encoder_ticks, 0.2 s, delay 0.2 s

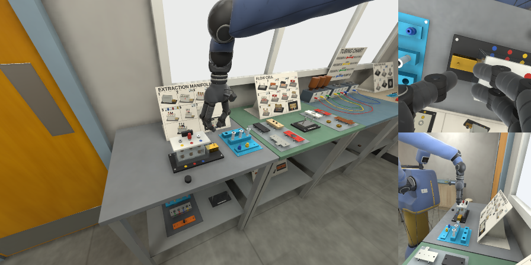R joints 138 27 -118 116 -68 37 54, 641 -88 1073, -2 0 -100, -51 86 1, 18, tips 0 -21 176, 15 20 178, -15 20 178. Torso joints 542. Base. Head -1 34. Camera 144 -6 1376, 82 -2 -57, -2 -100 0
3621,2357,704,3362,1270,2472,2661,18,0,-21,176,15,20,178,-15,20,178,542,0,0,2048,2033,2439

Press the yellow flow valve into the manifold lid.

3625,2434,635,3374,1257,2430,2567,19,0,-20,176,15,20,178,-15,21,178,541,0,0,2048,2034,2439
